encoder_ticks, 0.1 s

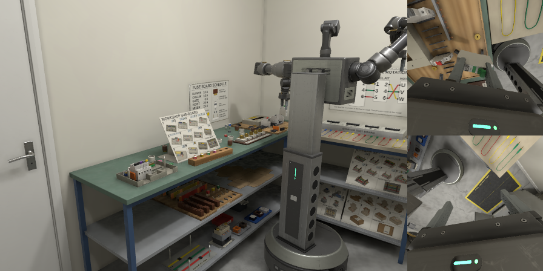R joints -30 146 61 115 -78 47 100, 419 -260 530, 0 0 -100, 90 -44 0, 110. L joints 89 78 -99 108 -81 -4 -76, 388 534 195, 0 1 -100, -28 -96 -1, 44. Torso joints 901. Base. Camera -1759 -1061 635, 60 76 -25, 78 -63 -1
1705,3713,2744,3362,1166,2580,3187,110,3060,2938,925,3281,1126,2004,1182,44,901,0,0,2048

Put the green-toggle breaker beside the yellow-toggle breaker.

1705,3713,2743,3363,1167,2580,3187,110,3116,2890,844,3383,1154,1996,1219,34,901,0,0,2048
